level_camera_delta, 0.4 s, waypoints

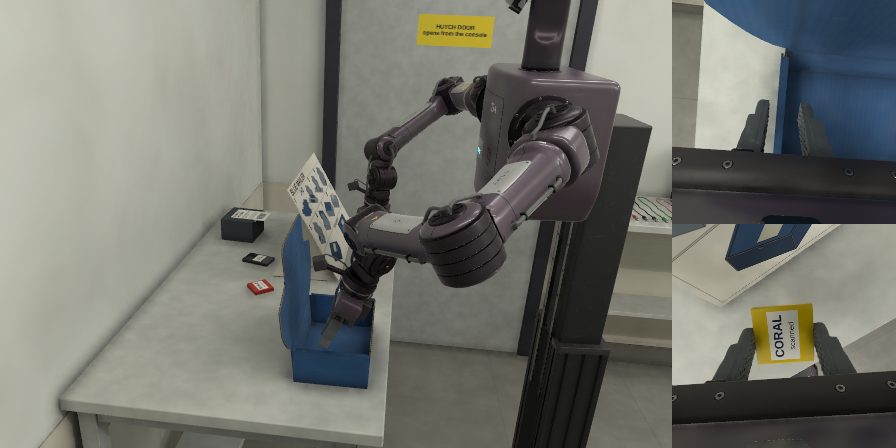R 106 640 1475, -16 98 12, 58 0 82, 55. L 2 626 962, -42 91 4, 11 0 99, 28. Base. Camera 742, 1 37 93, 100 -3 0

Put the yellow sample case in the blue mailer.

R483488426498446500490 L501500500500500500500 B500500500
